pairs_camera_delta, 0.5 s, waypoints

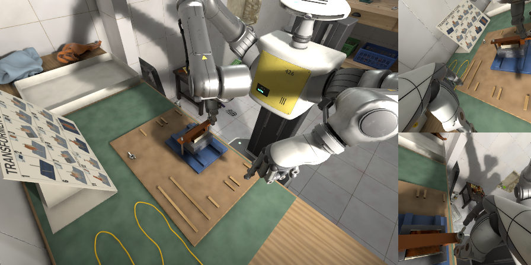R 38 -62 686, -3 68 73, -19 -73 66, 31, tips 13 18 134, 16 83 136, 7 47 77, -11 44 68. L 179 103 486, -3 67 74, 99 -6 10, 70, tips 9 8 133, 16 -108 136, 7 -47 80, -11 -44 72. Base. Camera 602, 3 -67 -74

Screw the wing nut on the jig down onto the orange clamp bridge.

R: position x=+25 y=-4 z=+3 rotation rx=+0.4 ry=+0.2 rz=-0.1 grip=-16 thumb thumb_x=+2 thumb_y=+11 thumb_z=+0 index index_x=+0 index_y=-12 index_z=+0 middle middle_x=+0 middle_y=+0 middle_z=+4 ring ring_x=+0 ring_y=+0 ring_z=+3 | L: position x=+0 y=+0 z=+0 thumb thumb_x=+0 thumb_y=+1 thumb_z=+1 index index_x=+0 index_y=-2 index_z=+0 ring ring_x=+0 ring_y=+0 ring_z=+0 | base forward=+0 left=+0 turn_left=+0.0
